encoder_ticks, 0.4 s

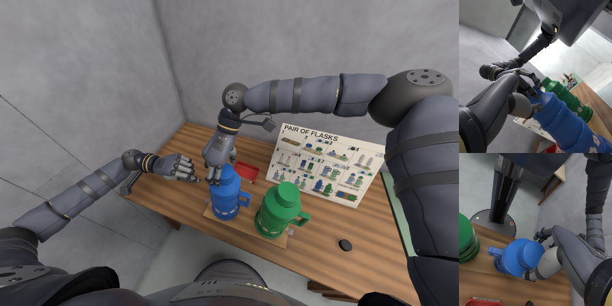R joints 103 12 -105 91 -46 72 97, 401 41 1078, 9 -6 -99, -86 49 -11, 78, tips 15 0 125, 24 93 125, 6 93 125, -10 40 66, -21 39 60. L joints 19 56 -34 104 149 -70 -105, 381 137 1044, -1 -82 -57, 26 55 -79, 1, tips 15 -35 125, 16 -59 126, 6 -44 74, -10 -40 66, -21 -39 59. Torso joints 773. Base. Camera 128 5 1482, 65 5 -75, 7 -100 0
3222,2188,855,3088,1528,2867,3156,78,15,0,125,24,93,125,6,93,125,-10,40,66,-21,39,60,2265,2688,1664,3231,3739,1256,857,1,15,-35,125,16,-59,126,6,-44,74,-10,-40,66,-21,-39,59,773,0,0,2048

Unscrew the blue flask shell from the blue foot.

3218,2206,839,3113,1515,2810,3208,78,15,0,125,24,93,125,6,94,125,-10,40,66,-21,39,60,2265,2688,1664,3231,3739,1256,856,1,15,-35,125,15,-58,125,6,-44,74,-10,-40,67,-21,-39,59,773,0,0,2048
